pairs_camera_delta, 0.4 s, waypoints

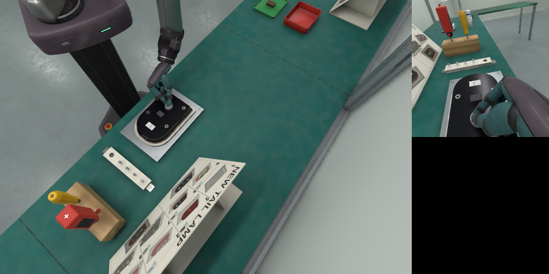R -139 -126 785, 34 84 42, -88 44 -17, 0, tips 16 41 124, 17 49 125, 7 44 67, -10 40 60, -21 40 54. Base. Camera 753, 0 -39 -92

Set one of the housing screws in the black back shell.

position x=+0 y=-8 z=-18 rotation rx=+0.1 ry=-0.1 rz=+0.1 thumb thumb_x=+3 thumb_y=+33 thumb_z=-17 index index_x=+7 index_y=-31 index_z=-19 middle middle_x=+0 middle_y=+1 middle_z=-4 ring ring_x=+0 ring_y=+1 ring_z=-3 little little_x=+0 little_y=+1 little_z=-2 | base forward=+0 left=+0 turn_left=+0.0
